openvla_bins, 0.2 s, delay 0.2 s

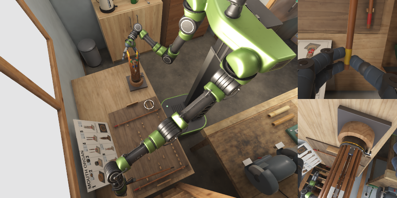R -149 -345 1261, 1 94 35, 82 -21 53, 126, tips 0 -75 146, 12 74 147, -12 74 147. L -146 509 882, 1 46 89, 31 84 -44, 4, tips 0 11 145, 12 -10 147, -12 -10 146. Base. Camera 1911, 0 -45 -90

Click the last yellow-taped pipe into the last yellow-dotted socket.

128 128 128 128 128 128 255 128 128 128 128 128 128 128 128 128 128 122 120 131 125 136 0 128 128 128 128 128 128 128 128 128 128 128 128
